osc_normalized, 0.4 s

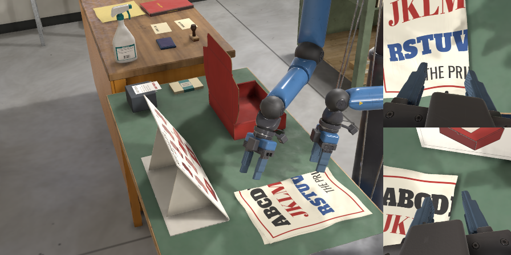R 560 -130 79, 52 3 -86, -10 -99 -9, 48. L 380 7 77, 31 -3 -95, -67 -72 -19, 64. Base. Camera 1544 645 1094, -57 -60 -55, -70 72 -6

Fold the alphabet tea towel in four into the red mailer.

[-0.199, 0.185, -0.061, -0.147, 0.164, 0.678, -0.02, 0.410, 0.250, -0.069, 0.137, 0.143, -0.725, -0.36, 0.000, 0.000, 0.000]
